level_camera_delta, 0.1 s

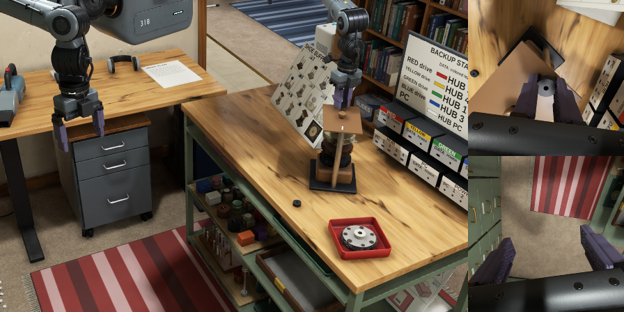R -353 705 1162, 0 100 0, 67 0 74, 94. L 393 841 1660, 0 100 0, 89 0 46, 25. Base. Camera 1099, 2 54 84, 100 -3 0

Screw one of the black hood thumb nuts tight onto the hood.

R500500500 L500500500500559500475 B500500500
